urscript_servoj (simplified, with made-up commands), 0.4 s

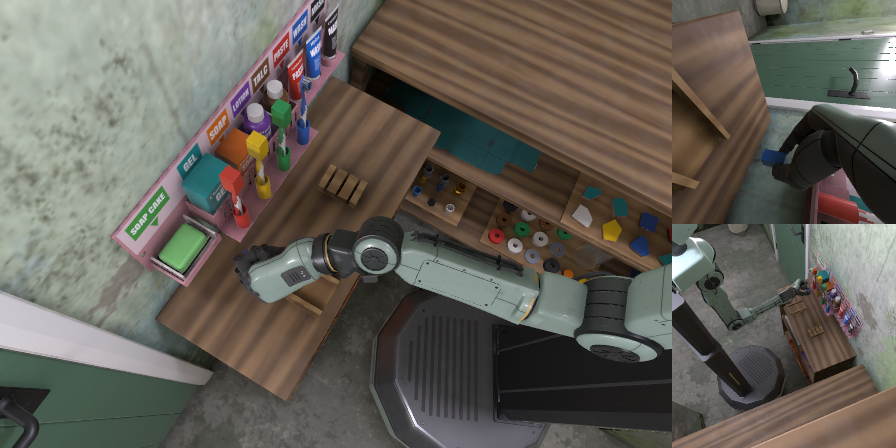R joints 13 -4 93 34 -34 -105, 628 -78 849, 64 -46 -61, 58 81 0, 3, tips 20 41 148, 21 74 150, 8 52 79, -13 50 70. Torso joints 745. Camera 504 155 1654, -3 -37 -93, -99 -11 7
servoj([0.2301, -0.0718, 1.6165, 0.5967, -0.5991, -1.8329])
rq_move(248)
set_thumb([0.020, 0.041, 0.148])
set_index([0.021, 0.074, 0.150])
set_middle([0.008, 0.052, 0.079])
set_ring([-0.013, 0.050, 0.070])
set_torso([0.745])

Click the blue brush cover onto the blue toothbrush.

servoj([0.3628, -0.2021, 1.9410, 0.5825, -0.8202, -1.8005])
rq_move(255)
set_thumb([0.021, 0.056, 0.144])
set_index([0.024, 0.057, 0.145])
set_middle([0.008, 0.053, 0.077])
set_ring([-0.013, 0.051, 0.068])
